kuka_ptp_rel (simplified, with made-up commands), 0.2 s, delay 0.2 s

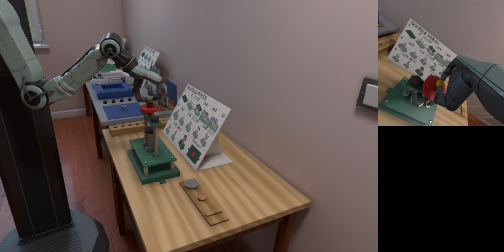R joints -56 12 118 17 -93 -20, 307 472 1052, 0 5 -100, 13 99 5, 9, tips 22 36 128, 24 74 131, 8 53 80, -13 50 71. Torso joints 765. Base. Camera 1246 85 1397, -78 47 -40, 51 86 3

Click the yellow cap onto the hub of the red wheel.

PTP_REL {A1 0.00, A2 -0.05, A3 0.08, A4 0.00, A5 -0.02, A6 0.01}
GRIP(5.8)
SET_middle({middle_x 0.0, middle_y 0.0, middle_z 0.9})
SET_ring({ring_x 0.0, ring_y -0.3, ring_z 1.2})
